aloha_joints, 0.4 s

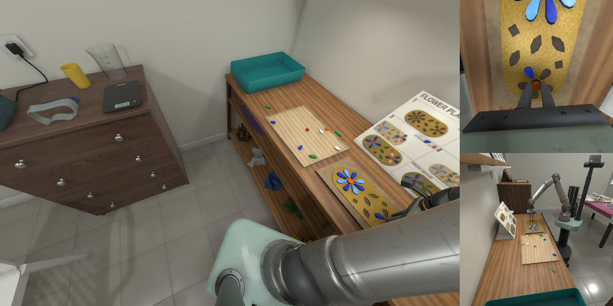R joints 45 23 -4 117 2 40 -106, 334 -332 50, 0 0 -100, 83 -56 0, 18. Torso joints 420. Base. Camera -1 177 640, 52 21 -82, 38 -93 0
[0.792, 0.403, -0.062, 2.045, 0.034, 0.693, -1.856, 0.16, 0.420, 0.000, 0.000, 0.000]

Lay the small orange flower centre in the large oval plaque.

[0.796, 0.423, -0.062, 2.050, 0.034, 0.667, -1.861, 0.13, 0.420, 0.000, 0.000, 0.000]
